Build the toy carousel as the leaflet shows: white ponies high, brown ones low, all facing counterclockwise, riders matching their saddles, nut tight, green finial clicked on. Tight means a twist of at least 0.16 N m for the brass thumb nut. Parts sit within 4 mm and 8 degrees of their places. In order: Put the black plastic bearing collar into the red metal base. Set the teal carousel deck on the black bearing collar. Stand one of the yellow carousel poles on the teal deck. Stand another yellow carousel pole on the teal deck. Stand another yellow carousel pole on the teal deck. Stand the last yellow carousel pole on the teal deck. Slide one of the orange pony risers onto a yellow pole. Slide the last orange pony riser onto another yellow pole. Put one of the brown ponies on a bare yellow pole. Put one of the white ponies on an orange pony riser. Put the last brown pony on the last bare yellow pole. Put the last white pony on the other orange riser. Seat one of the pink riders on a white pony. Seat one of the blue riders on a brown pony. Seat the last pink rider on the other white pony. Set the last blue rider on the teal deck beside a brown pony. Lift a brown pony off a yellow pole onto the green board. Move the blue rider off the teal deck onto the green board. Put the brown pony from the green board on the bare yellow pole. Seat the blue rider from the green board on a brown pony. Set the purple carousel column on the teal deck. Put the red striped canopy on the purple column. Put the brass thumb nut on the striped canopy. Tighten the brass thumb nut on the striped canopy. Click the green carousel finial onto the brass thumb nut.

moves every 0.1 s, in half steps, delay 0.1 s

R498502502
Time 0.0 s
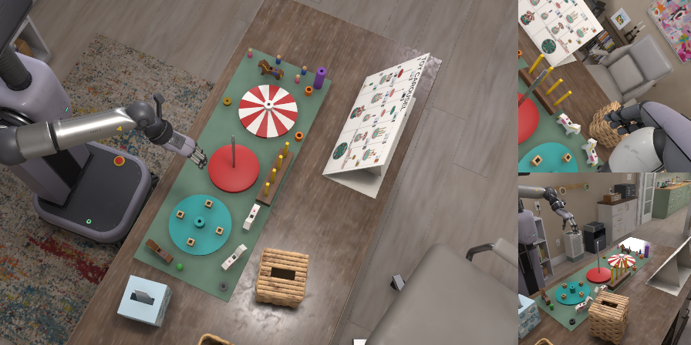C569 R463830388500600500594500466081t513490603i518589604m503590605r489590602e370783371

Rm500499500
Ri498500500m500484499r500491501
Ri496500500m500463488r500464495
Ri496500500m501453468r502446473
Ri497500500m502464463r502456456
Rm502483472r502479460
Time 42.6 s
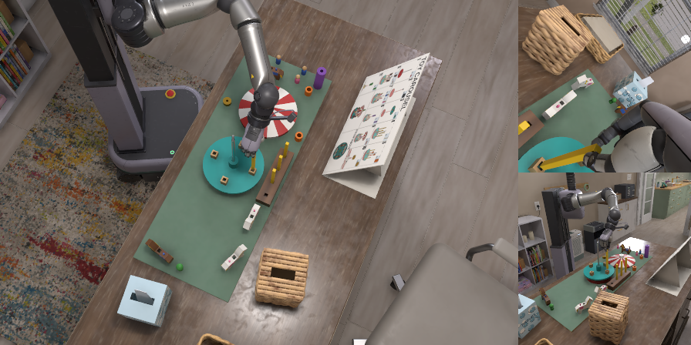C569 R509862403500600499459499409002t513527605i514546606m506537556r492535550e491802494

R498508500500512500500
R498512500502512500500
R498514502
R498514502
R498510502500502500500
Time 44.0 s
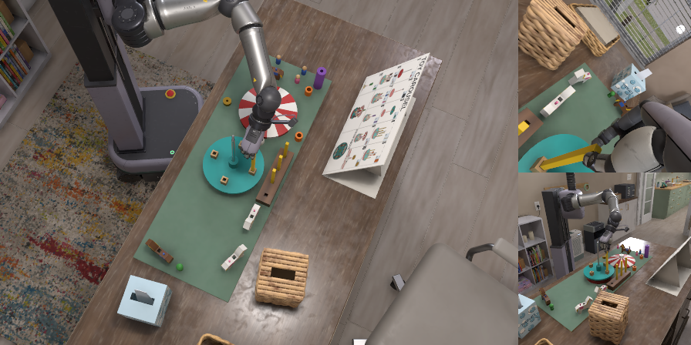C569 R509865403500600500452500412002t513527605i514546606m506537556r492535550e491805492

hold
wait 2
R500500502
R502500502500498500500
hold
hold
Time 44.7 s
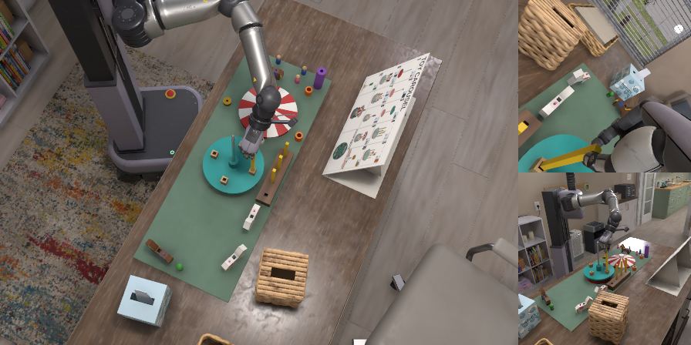C569 R508865403500600499452499412002t513527605i514546606m506537556r492535550e491805492

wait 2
R498502502
R496504502502500500500
R496508502
R496510500
R498514500
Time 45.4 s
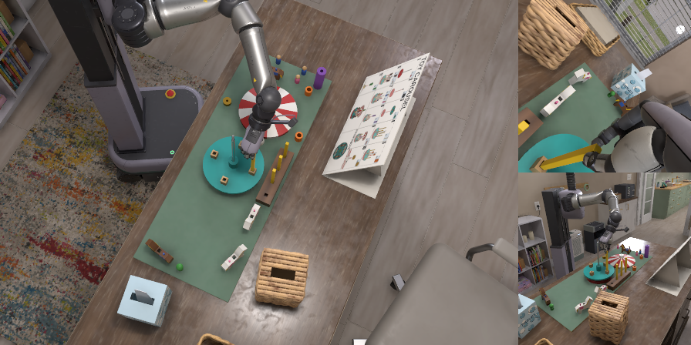C569 R509866403499600500452500412002t513527605i514546606m506537556r492535550e491805492

R498516502
R498516502
R498516502
R498516502
R500518502
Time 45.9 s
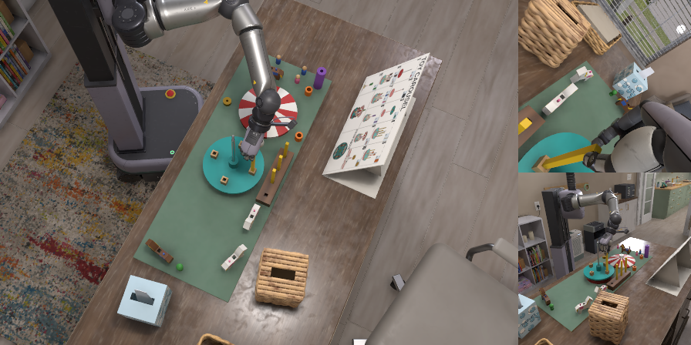C569 R508868403499600500452500412002t513527605i514546606m506537556r492535550e492806491

R500518502
R498518502
R498514502
hold
hold
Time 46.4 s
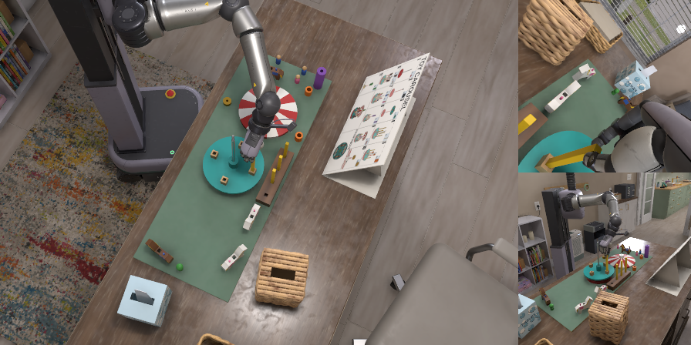C569 R508872403499600501452500412002t513527605i514546606m506537556r492535550e492807491

hold
Rt501504499i500496499
R500500502t500501500i500499500
R500498502t500499500i500501500
R500492502t500498500i500502500
R500476502t500496500i500503500
R504462500t500496500i499504500
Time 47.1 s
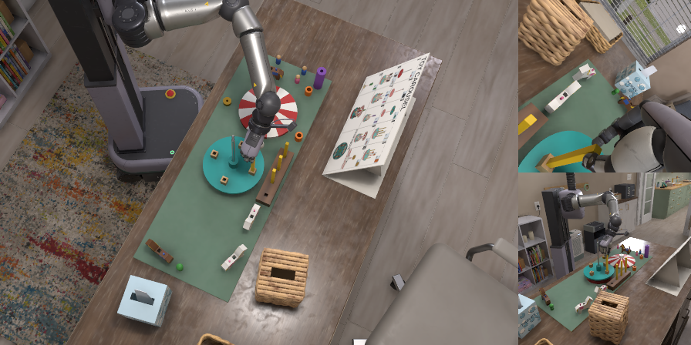C569 R509871403499600500452500412004t512525605i514547606m506537556r492535550e492807491

R531460490506496508500t500489500i499514500m500500502r500499503
R561472480511494519500t500493500r500499504
R588500469514490529500i500510499r500499504
R592532467516490535500m500500502r500500503
R572558474514490531500m500500504r500500502
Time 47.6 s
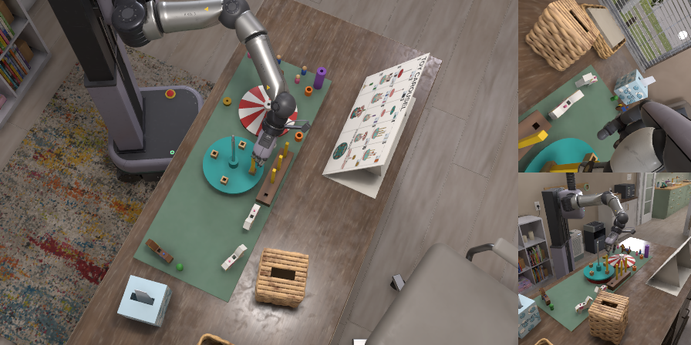C569 R518866400489599506455500410020t512517605i513561606m506537558r492534554e493807484

R547566485509492523500
R522552493
R508530500502498504500
R502512502
hold
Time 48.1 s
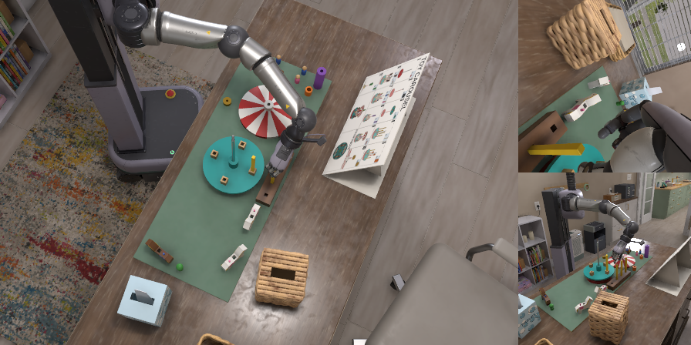C569 R525876397476597510459499409021t512516605i513562605m506537562r492534555e493818468

hold
hold
R498510500t501506499i500497500
R498520500i500496500
R498528500502500498500t501506500i500496500
R500530500t500504500i500496500
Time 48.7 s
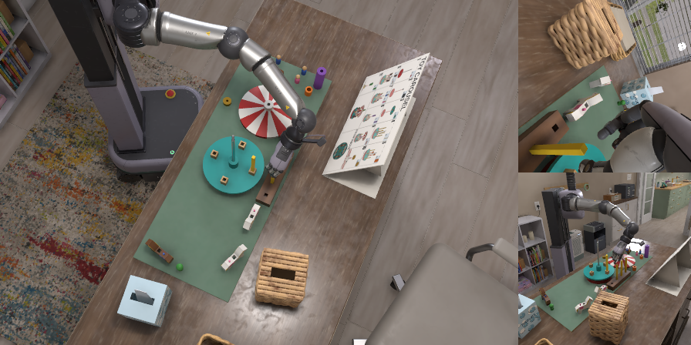C569 R525877397476597510459500409016t513520604i513560605m506537562r492534555e493819467

R500526502i500496500
R500520502500500500500t500504500i500496500
Ri500496500
Rt500504500i500496500
Rt499504500i500496500
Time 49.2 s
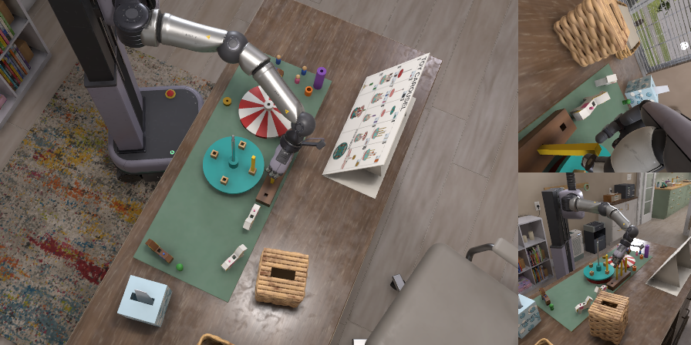C569 R526882397477597511459501409008t513525604i513554605m506537562r492534555e492821465

Rt499504500i500496500
Rt500504500i501496500
Rt500504500i500495500
Rt500502499i500498499
Rt501506498i501494498m500500499r500500499
